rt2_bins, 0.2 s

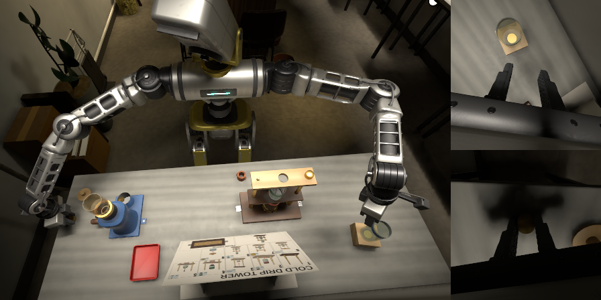R 379 -638 777, 0 0 -100, -96 -29 0, 26. L 485 453 1005, 24 24 -94, 70 -71 0, 40. Base. Camera 642 6 1705, -52 1 -86, 5 100 -2

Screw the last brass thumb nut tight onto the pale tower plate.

0 128 128 128 128 128 128 254 128 128 128 128 128 128 163 128 128 128
